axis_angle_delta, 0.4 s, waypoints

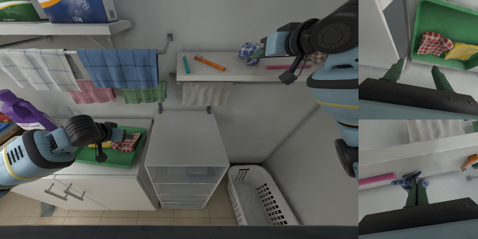R 593 -264 1282, 88 13 -46, -15 99 0, 2. L 499 259 970, 57 -8 -82, 13 99 -1, 69. Base. Head 0 43. Camera 151 0 1398, 73 0 -68, 0 -100 0

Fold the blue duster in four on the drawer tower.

right position: -0.4 0.9 4.0; rotation: 0.15 -0.68 0.72 3.4; gripper: 0.0
left position: 0.0 0.0 0.0
base: 0.0 0.0 0.0
